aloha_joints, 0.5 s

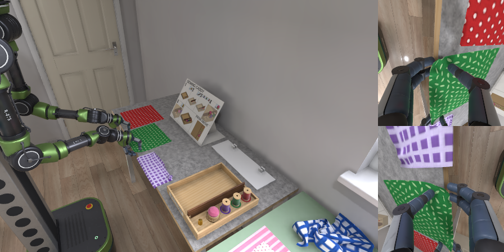R joints -25 -11 90 -57 -28 -116, 506 -96 11, 43 0 -90, -90 -1 -43, 24, tips 0 -21 146, 12 20 147, -12 20 147. L joints -22 -12 91 -56 -25 -117, 506 112 10, 43 0 -90, 90 0 43, 25, tips 0 22 146, 12 -20 146, -12 -20 147. Torso joints 718. Base. Camera 279 -1093 837, 42 72 -56, 86 -50 0
[-0.392, -0.215, 1.590, -0.972, -0.438, -2.050, 0.20, 0.000, 0.022, 0.146, 0.012, -0.020, 0.146, -0.012, -0.020, 0.147, -0.441, -0.195, 1.578, -0.992, -0.481, -2.020, 0.19, 0.000, -0.021, 0.146, 0.012, 0.020, 0.147, -0.012, 0.020, 0.147, 0.718, 0.000, 0.000, 0.000]

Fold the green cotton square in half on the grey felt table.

[-0.393, -0.207, 1.554, -1.026, -0.423, -1.990, 0.17, 0.000, 0.020, 0.145, 0.012, -0.019, 0.146, -0.012, -0.018, 0.146, -0.441, -0.189, 1.541, -1.050, -0.464, -1.956, 0.16, 0.000, -0.019, 0.145, 0.012, 0.018, 0.147, -0.012, 0.018, 0.147, 0.717, 0.000, 0.000, 0.000]
